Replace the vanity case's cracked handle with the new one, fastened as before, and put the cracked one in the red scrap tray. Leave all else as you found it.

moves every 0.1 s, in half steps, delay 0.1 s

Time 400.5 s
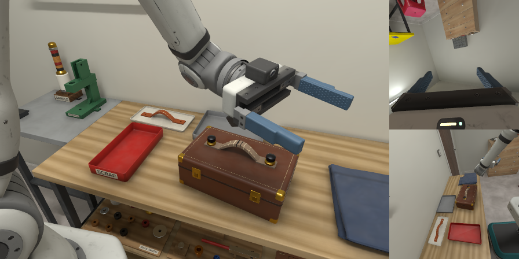C533 R540539315565507425576487564110e459464317

hold
B500500495
B500500483
B500500464
R500500497 B500500444
B500500426
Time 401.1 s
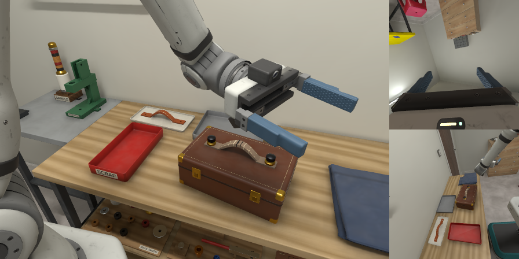C533 R541539313563507423577487562110e460464316

R502500499 B500499411
B500499403
R500500497 B501498400
B500498405
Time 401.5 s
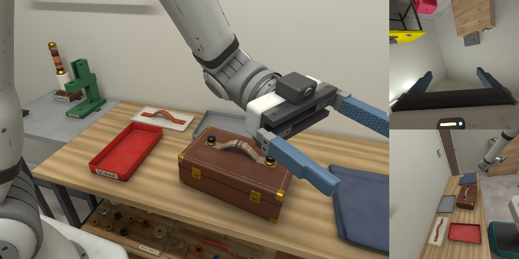C533 R544539295551507414586487550110e465464311

B500498414
B501496433
B501496453
R502502504
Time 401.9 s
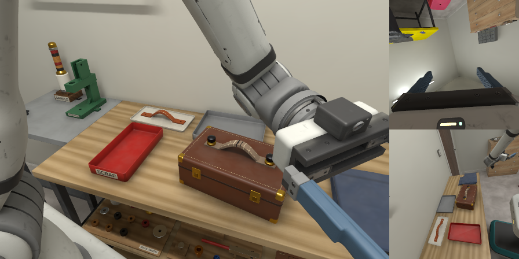C533 R545539276535508407593487534110e470464305

hold
R502500501
R503500502
R497498501
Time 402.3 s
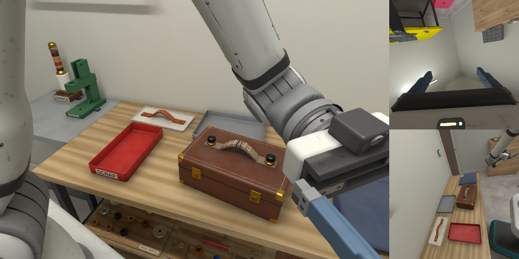C533 R545539272532507405594487530110e471464304

hold
hold
hold
hold
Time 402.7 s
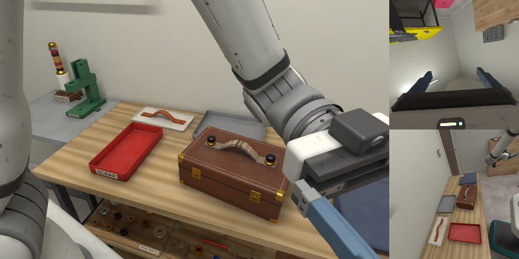C533 R545539272531507405594487530110e471464304

B500500500
R500508500e500508500
R500522500e500522500
R500538500e502538501
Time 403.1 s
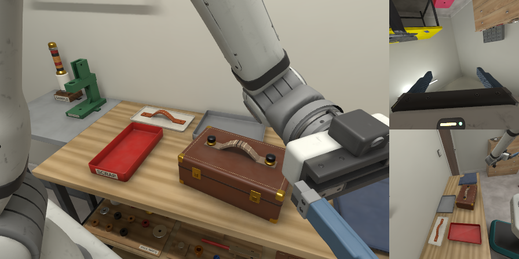C533 R544540271531507405594487530110e471465304

R500550500e505546503
R500552500e507548504
R500550500e505546503
R500546500e502544501
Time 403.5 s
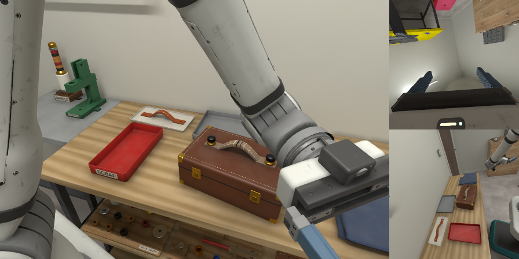C533 R545549271531507405594487530110e472473304

R500542500e498544499
R500542500e498544499
R500544500e500544500
R500542500e500544500
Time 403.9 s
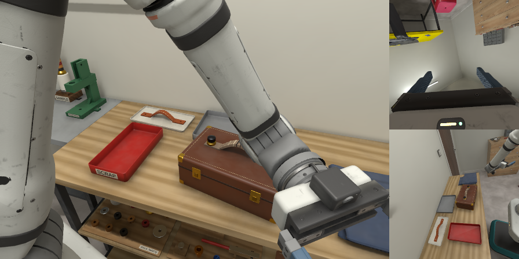C533 R545558271531507405594487530110e472482304

R500542500e498542499
R500538500e497542498
R500530500e489540496
R500514500
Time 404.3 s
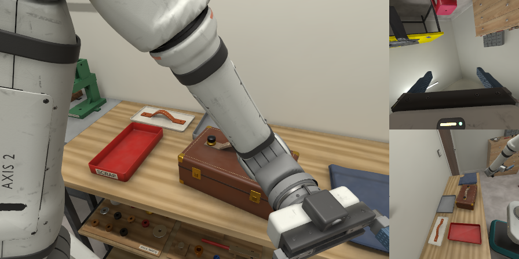C533 R545567271531507405594487530110e472491304

hold
hold
R500504500
hold
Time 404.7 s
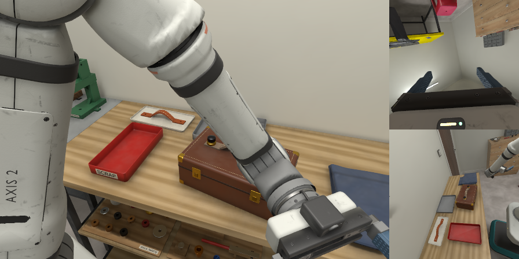C533 R545569271531507405594487530110e471494304

R499500502500500500460
R496500516503500499460
R488502537506500501460
R481506563516500500460
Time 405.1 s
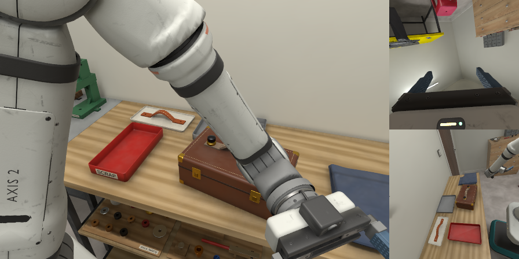C533 R544569273531508405594486530103e470494304

R476508583527500501460
R472510594536500502460
R471512596540502502461
R471512596540502502500
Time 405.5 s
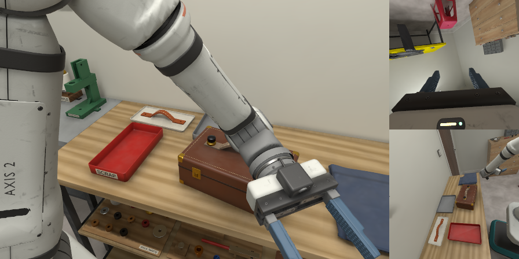C533 R540571288532524408594482528067e464493307

R474512595540504502500
R473512597539504504500
R473512597539504504500
R471514596541504505500
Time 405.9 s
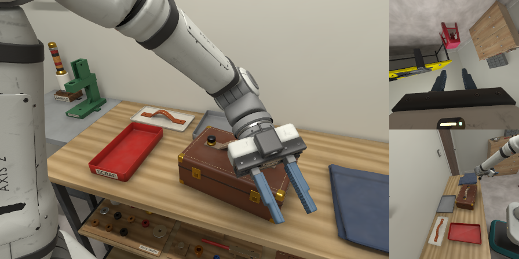C533 R534573308529549418595477520037e459492307

R471512596541506505500
R472512599540506506500
R471514601540506506500
R471514601539508508500
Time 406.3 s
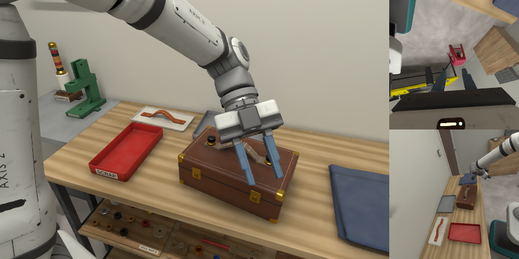C533 R528576328525571434596476511037e456491308

R471514601539508508500
R471514601539508508500
R470512602539508508500
R470512602538510510500
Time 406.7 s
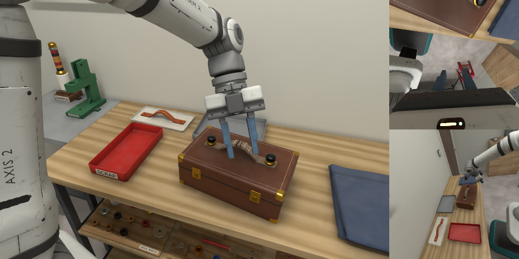C533 R522578349518587454598480500037e456492311

R470514602537510512500
R469516604539510513500
R469516604539510513500
R469520604537508512500
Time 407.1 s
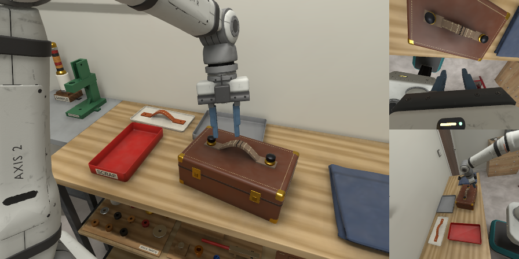C533 R515581370509597477599489489037e457493314

R473524602533508511500
R478526580523506508500
R485526551511504504500
R492518526
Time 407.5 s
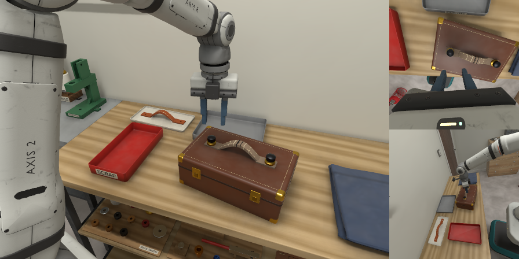C533 R509585390501600498598499482037e459495320

hold
hold
R500500500
R500500500
